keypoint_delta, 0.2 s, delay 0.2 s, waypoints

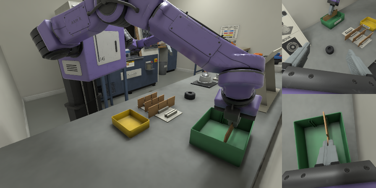R 286 257 370, 36 85 38, 73 0 -68, 2. L 231 82 872, 14 50 -85, -96 29 1, 94. Base. Camera 1196, -1 38 92, 100 3 0

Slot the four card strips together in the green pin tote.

R500516500502501497495501503 L500500500 B501500500
